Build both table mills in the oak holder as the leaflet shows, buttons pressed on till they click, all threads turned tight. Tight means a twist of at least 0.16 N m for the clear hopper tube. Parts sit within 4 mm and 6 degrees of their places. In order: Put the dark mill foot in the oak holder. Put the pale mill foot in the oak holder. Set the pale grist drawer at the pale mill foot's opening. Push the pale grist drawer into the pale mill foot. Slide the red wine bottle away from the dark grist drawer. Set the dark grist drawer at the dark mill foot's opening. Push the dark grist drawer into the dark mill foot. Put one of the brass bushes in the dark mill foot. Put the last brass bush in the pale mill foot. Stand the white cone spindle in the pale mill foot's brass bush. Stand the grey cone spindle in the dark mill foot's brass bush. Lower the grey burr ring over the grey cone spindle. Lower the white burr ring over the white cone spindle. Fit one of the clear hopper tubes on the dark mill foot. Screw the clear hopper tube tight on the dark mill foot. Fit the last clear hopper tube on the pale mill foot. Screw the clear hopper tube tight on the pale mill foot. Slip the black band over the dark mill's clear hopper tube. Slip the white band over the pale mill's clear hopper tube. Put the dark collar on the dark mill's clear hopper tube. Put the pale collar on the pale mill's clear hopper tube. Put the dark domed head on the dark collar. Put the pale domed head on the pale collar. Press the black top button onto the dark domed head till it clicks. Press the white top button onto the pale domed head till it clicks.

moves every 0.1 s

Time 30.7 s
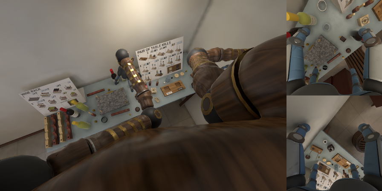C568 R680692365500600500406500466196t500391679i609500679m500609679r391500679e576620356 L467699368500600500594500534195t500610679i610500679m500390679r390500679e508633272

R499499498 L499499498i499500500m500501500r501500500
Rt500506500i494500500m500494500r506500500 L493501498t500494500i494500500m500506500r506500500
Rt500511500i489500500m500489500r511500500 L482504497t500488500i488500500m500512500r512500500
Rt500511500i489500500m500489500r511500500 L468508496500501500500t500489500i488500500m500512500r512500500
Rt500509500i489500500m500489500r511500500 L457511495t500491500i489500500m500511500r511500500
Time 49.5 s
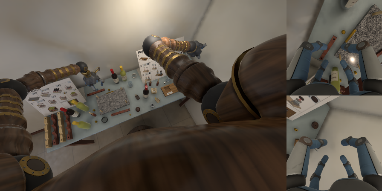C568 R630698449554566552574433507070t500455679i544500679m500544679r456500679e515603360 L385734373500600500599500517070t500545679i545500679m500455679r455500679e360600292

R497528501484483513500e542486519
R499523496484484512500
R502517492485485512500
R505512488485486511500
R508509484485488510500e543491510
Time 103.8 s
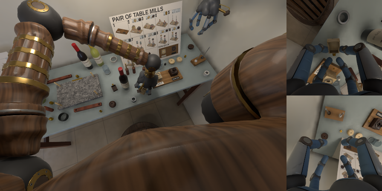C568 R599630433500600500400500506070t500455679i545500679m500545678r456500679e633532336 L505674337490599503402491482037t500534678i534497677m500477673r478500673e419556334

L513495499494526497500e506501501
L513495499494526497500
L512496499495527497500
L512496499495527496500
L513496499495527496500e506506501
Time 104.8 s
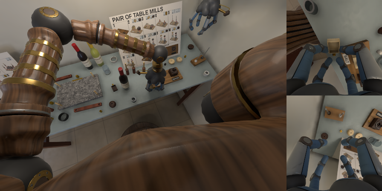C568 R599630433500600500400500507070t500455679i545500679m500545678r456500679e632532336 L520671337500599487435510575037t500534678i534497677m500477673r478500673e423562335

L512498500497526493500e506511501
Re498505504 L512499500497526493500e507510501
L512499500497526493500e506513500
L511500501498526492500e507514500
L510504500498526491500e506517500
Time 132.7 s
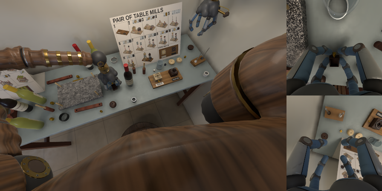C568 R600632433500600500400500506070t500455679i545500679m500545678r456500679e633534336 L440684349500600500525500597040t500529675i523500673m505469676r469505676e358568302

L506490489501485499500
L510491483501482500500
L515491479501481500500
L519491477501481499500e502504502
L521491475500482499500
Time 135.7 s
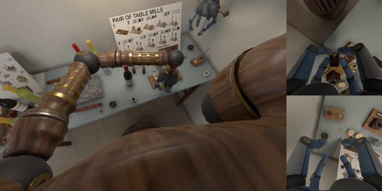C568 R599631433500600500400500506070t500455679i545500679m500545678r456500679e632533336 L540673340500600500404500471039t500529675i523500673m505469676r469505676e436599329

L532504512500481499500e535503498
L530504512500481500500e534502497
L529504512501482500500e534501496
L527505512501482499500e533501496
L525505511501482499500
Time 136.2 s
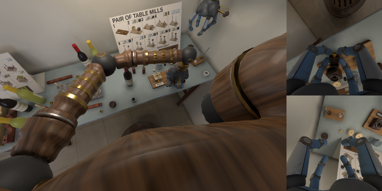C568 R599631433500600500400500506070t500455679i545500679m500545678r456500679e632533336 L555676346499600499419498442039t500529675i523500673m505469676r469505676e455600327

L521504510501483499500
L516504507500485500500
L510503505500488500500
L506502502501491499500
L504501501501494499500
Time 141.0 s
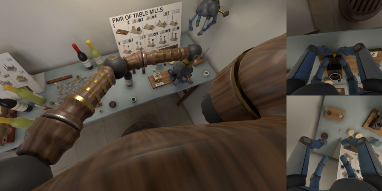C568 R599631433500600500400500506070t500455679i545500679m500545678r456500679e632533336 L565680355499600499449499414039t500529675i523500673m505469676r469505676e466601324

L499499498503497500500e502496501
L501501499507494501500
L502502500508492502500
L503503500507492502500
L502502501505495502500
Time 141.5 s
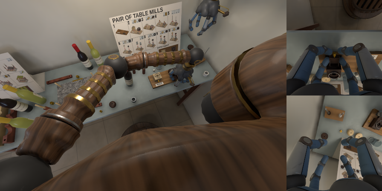C568 R599631433500600500400500506070t500455679i545500679m500545678r456500679e632533336 L566680356497600508457506410039t500529675i523500673m505470676r469505676e467601324

L500500502
L498499503
L498500503
L498500503
L498499502
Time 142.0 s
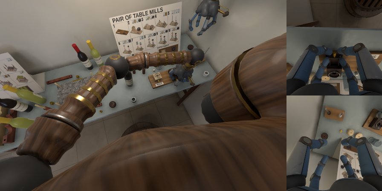C568 R599631433500600500400500506070t500455679i545500679m500545678r456500679e632533337 L566681358495599510459508409039t500529675i523500673m505470676r469505676e468601324

L498499501
L499499500
hold
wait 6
L500499498m496507497r507496497
L500499497t500503501i504500501m496504498r504496498
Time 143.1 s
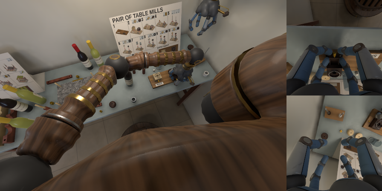C568 R599631433500600500400500506070t500455679i545500679m500545678r456500679e632533336 L566681359495599511459508409039t500529675i523500673m505470676r469505676e468601324

Lt500510503i514500504m496494501r495496501
L500499497t500517504i522500505m496485503r486496503
L500499497t500516503i521500504m496484503r485496503
L500499496m497486502r487497502
Lm498494501r494499501
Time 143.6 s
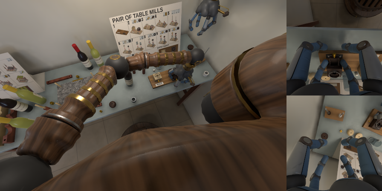C568 R599631433500600500400500506070t500455679i545500679m500545678r456500679e632533337 L566681358495599511459508409073t500547679i545500678m501454679r454501679e468601324

L500499496m499498500
L501498493499500499500
L503498487497501499500
L506498479496501498500
L509498473495500497500e504503498
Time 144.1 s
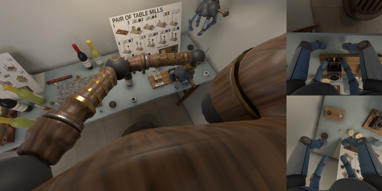C568 R599631433500600500400500506070t500455679i545500679m500545678r456500679e632533336 L567681354496600508459506409076t500548679i547500679m500452679r452500679e468602323

L510498475495500497500
L512499480495501498500
L516501490
L519502500
L515502507
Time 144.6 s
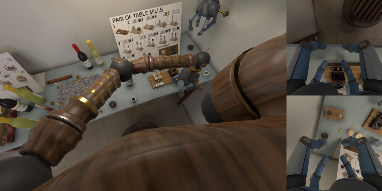C568 R599631433500600500400500506070t500455679i545500679m500545678r456500679e632533337 L576681345500600500458500409076t500548679i548500679m500452679r452500679e475603321

L508501509500500499500
L501499510
L496498511
L495497510
L495496509r500499500
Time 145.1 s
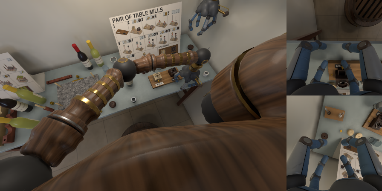C568 R599631433500600500400500506070t500455679i545500679m500545678r456500679e632533337 L577682350500600500458500409076t500548679i548500679m500452679r453501679e477601320

L495496509
L495497510
L495498510
L495498509
L497499504e505494501
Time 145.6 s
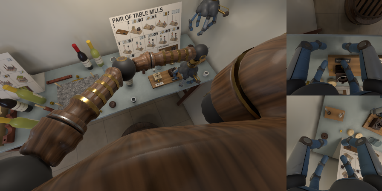C568 R599631433500600500400500506070t500455679i545500679m500545678r456500679e632533337 L575680357500600500458500409076t500548679i548500679m500452679r453501679e476600321

Le505495500
L499499500
Lr498497500
hold
Lr497496500
Lr497495501
Lr496495501
Rt500499500i501500500r499500500
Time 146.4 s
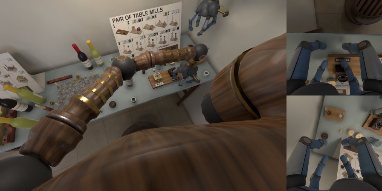C568 R599631433500600500400500506070t500455679i545500679m500545678r456500679e632533337 L575681357500600500459500409076t500548679i548500679m500452679r454502678e476599322

Rt500490503i514500503m500509503r486500504 Lr496494501
Rt500474505i547500504m500530506r453500505
Rt500449503i576500493m500551503r423500493
Rt500448498i582500478m500554498r418500477 Lr495494501
Rt500466495i558500475m500538494r442500474
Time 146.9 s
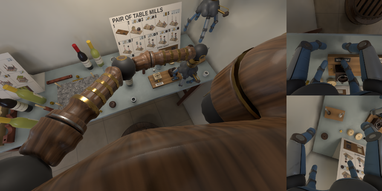C568 R599631433500600500400500506179t500400682i627500671m500598682r373500671e632533337 L575681357500600500459500409076t500548679i548500679m500452679r453501679e476599322

Rt500482495i525500485 Lr495493501
Rt500491498i511500491r488500491
Lr495493501
Rt500499500
Rt500508500m500497500 L499498499r494493501
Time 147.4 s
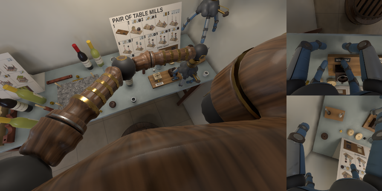C568 R599631433500600500400500506196t500389679i646500658m500609679r353500657e632533337 L575681357500600500459500409076t500548679i548500679m500452679r453501679e476599322

Rt500514500m500491500 L501492496
Rt500512500m500488500 L503485491r495493501
Rt500509500m500488500 L504479486
Rt500506500m500488500 L503475483r502503500
Rt500505500m500488500 L495473483r504506499
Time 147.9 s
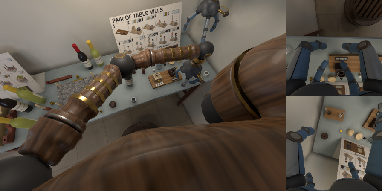C568 R599631433500600500400500506167t500406679i646500658m500592679r354500657e632533336 L576671351501600500458501409076t500548679i548500679m500452679r449496680e475597323

Rt500505500m500488500 L484474485
Rt500506500m500488500 L471475488e473495511
Rt500507500m500488500 L461475490r501501500e464495512
Rt500508499m500488500 L454474491e460496511
Rt500508500m500488500 L452474490499500501500
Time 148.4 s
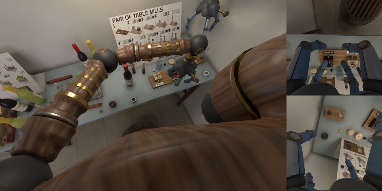C568 R599631433500600500400500506138t500416679i646500658m500574679r354500657e632533336 L558657345501600501458502409076t500548679i548500679m500452679r452500679e457595328

Rt500508500m500488500 L452475490
Rt500509500m500488500 L452475491e459494505
Rt500509500m500488500 L451476492e456478508
Rt500509500m500488500 L450476493e456477506
Rt500510500m500488500 L450477493e455476503
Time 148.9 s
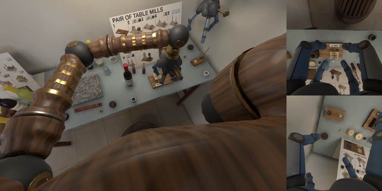C568 R599631433500600500400500506107t500430679i646500658m500556679r354500657e632533336 L532644342501600501458502409076t500548679i548500679m500452679r452500679e431589332

Rt500512500m500488500 L450478492499499501500e454472501
Rt500512500m500488495 L449478493e455478497
Rt500512500m500488490 L449478493499500501500e454476494
Rt500512500m500489488 L449478493e454469492
Rt500513498m500488489 L448479494e455477488
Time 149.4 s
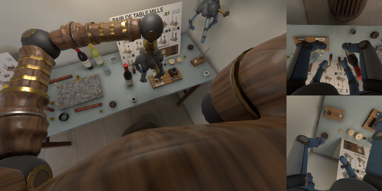C568 R599631433500600500400500506069t500449679i646500658m500537668r354500657e633533336 L505632338501600502459502409076t500548679i548500679m500452679r452500679e404575329

Rt500513493m500488493 L448481494e456488484
Rt500512489m500489496 L448482495e456488481
Rt500510487 L447483496e454473478
Rt500511490m500494499 L447483496e453472474
Rt500509495m500497500 L447485496e455486471
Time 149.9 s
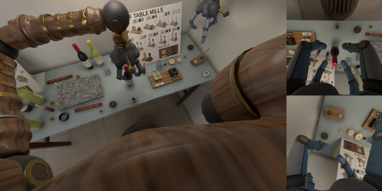C568 R600632433500600500400500506037t500468664i646500658m500524663r354500657e633534336 L476623336501600502458502409076t500548679i548500679m500452679r452500679e377565317

Rt500507498 L447487497e458494468
Rt500505500 L446489498
Rt500505500 L446488498
Rt500502500 L446492498
Rt500498498i499500501m500496498r501500501 L446491499e467493462
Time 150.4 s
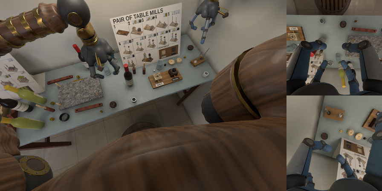C568 R600632433500600500400500506028t500475663i646500658m500523663r354500657e633534337 L447618336501600501458501409076t500548679i548500679m500452679r452500679e354564297

Rt500502500i500499500m500499500r501500500 L445491499e468476458
L446491499e472476458
Rt500503501m500502501r499500499 L446492499e475489458
R499501498r497500497 L446494499
R498508496500501500500r497500497 L446493500
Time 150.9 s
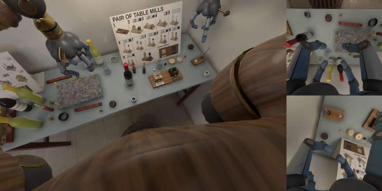C568 R600630433500600500400500507026t500477663i646499658m500523663r358500661e633533337 L418612337501600501458501409076t500548679i548500679m500452679r452500679e338556273

R496519493500502500500i500501500r495500496e500507504 L446494499
R495533489500503500500r497500497e502514504 L446495499
R494541486500503500500e503519503 L446494500
R494546485500503500500r496500496e502523504 L446494500e491496471
R493546485500504500500r497500497e501523504 L447494500e493480471
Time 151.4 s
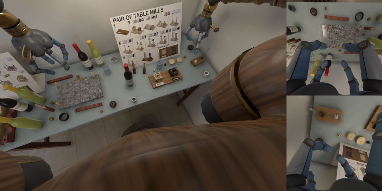C568 R598650428500600500401500512026t500477663i646500658m500523663r359500662e636542337 L391610337501600501458501409076t500548679i548500679m500452679r452500679e330557253

R492547485501504500500r497500497e501525505 L449495499500500501500e496479474
R493547485501503500500r497500497e500526505 L454495499e497491481
R495543488500503500500r497500497e498526506 L466496499
R496538491500503500500r497500497e497523506 L477498499
R498529495r497500497e496518506 L489499499
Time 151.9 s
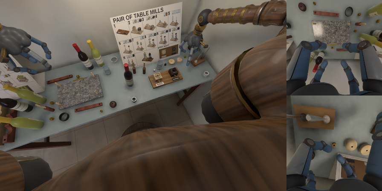C568 R595675421500600499402500518026t500477663i646500658m500523663r361500663e636555339 L370609338501600500458501409076t500548679i548500679m500452679r452500679e329552242

R500520497501501500500r497500497 L497499499
R499509498
R500501499
hold
Rr494500495
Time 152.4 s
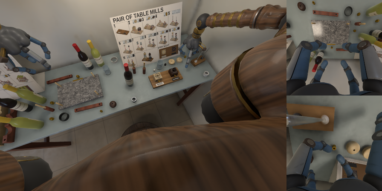C568 R594681421500600500402500519026t500477663i646500658m500523663r363500665e636558340 L369608338500600501458501409076t500548679i548500679m500452679r452500679e328552241

hold
hold
Rr495500496
Rr495500496
R500499499r495500496
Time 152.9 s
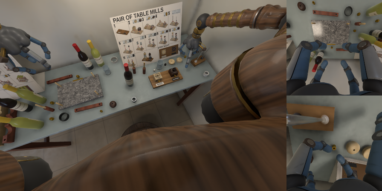C568 R594681421500600500402500519026t500477663i646500658m500523663r358500661e636558340 L369608338500600501458501409076t500548679i548500679m500452679r452500679e328552241

Rr496500496
hold
hold
R500506499
R500512499
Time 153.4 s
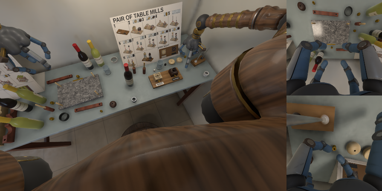C568 R595682421500600500402500519026t500477663i646500658m500523663r355500658e636559340 L369608338500600501458501409076t500548679i548500679m500452679r452500679e329552241

R500514499
R500511499500500499500
R501505499
R500500499
hold
hold
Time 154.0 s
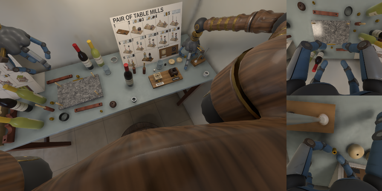C568 R595687421500600500402500519026t500477663i646500658m500523663r354500658e635562341 L369608338500600501458501409076t500548679i548500679m500452679r452500679e329552241

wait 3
Rt500505500m500495500
hold
Rt500505500m500495500
Rt500505500m500495500
Rt500505500m500495500
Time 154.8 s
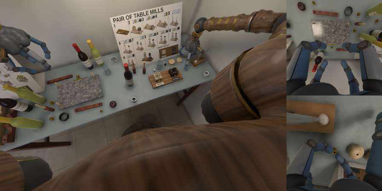C568 R595687421500600500402500519016t500483663i646500658m500518663r354500658e635562341 L369608338500600501458501409076t500548679i548500679m500452679r452500679e328552241

Rt500505500m500495500
Rt500501500m500498500
Rt500502498i499500501m500496497r501500501
Rt500503497i494500505m500494495r505500505
Rt500504497i492500506m500493495r507500506
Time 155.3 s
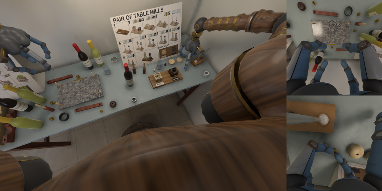C568 R595687421500600500402500519010t500486663i645500658m500515663r355500658e635562341 L369608338500600501458501409076t500548679i548500679m500452679r452500679e329552241

Ri492500506m500494496r508500506
Ri493500505r504500503
Rt500505497i495500504r506500504
Ri494500504m500493496r508500505
Rt500506496i493500505m500492495r508500505
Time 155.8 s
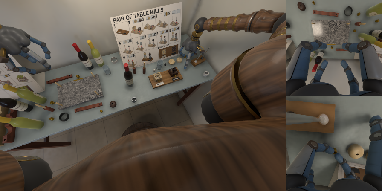C568 R595687421500600500402500519009t500486663i634500667m500515663r366500667e635562341 L369608338500600501458501409076t500548679i548500679m500452679r452500679e329552241

R500495499i492500505m500491494r508500505
R500487499t500507495i492500505m500490493r507500504e499492502
R499479498i492500505m500489493r507500504e500487499 Le500500502
R498477495501500501500i492500504r508500504e504486495
R494479488501499502500i494500503m502489493r507500504e507486491
